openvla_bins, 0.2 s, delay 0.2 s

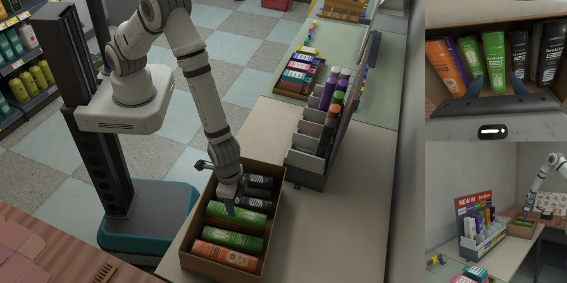R 67 186 970, 17 74 65, 32 -67 67, 60. Base. Camera 937, -1 -71 -71

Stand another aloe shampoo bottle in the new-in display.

128 137 137 128 128 128 140 128 128 128
